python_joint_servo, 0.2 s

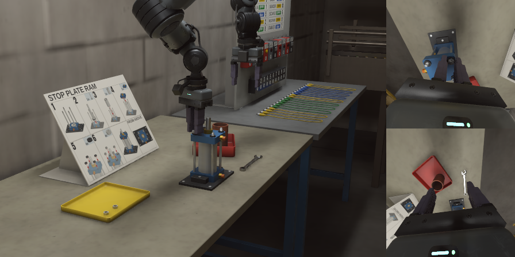R joints 82 63 -124 122 -56 -23 52, 303 -311 255, 0 0 -100, -100 0 0, 76. L joints 49 16 -91 88 -74 -38 48, 332 28 166, 0 0 -100, 94 -33 0, 20. Torso joints 712. Base. Camera -311 1336 564, 43 -86 -26, -89 -45 1
right.servo_j([1.437, 1.101, -2.156, 2.127, -0.972, -0.405, 0.916])
right.gripper.move(0.076)
left.servo_j([0.858, 0.272, -1.588, 1.532, -1.295, -0.671, 0.836])
left.gripper.move(0.020)
torso.move(0.712)
base.move(0.000, 0.000, 0.000)

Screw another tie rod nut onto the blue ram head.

right.servo_j([1.437, 1.101, -2.156, 2.129, -0.973, -0.405, 0.917])
left.servo_j([0.857, 0.271, -1.584, 1.531, -1.297, -0.672, 1.315])
